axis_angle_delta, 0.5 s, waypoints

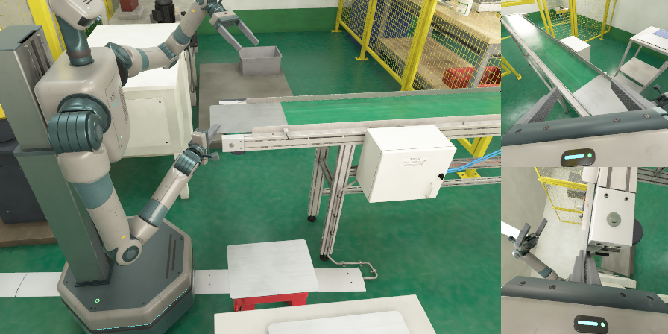R 432 178 801, 44 90 0, 0 0 -100, 2. L 579 408 1052, 61 -56 -55, -60 -79 14, 128. Camera 436 -1068 1569, 8 78 -61, 99 -10 0

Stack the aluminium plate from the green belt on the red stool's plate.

right position: 0.1 -0.1 2.0; rotation: -0.92 0.36 0.17 0.1; gripper: 0.0
left position: 0.0 0.0 0.0; rotation: 0.66 -0.75 -0.02 0.1
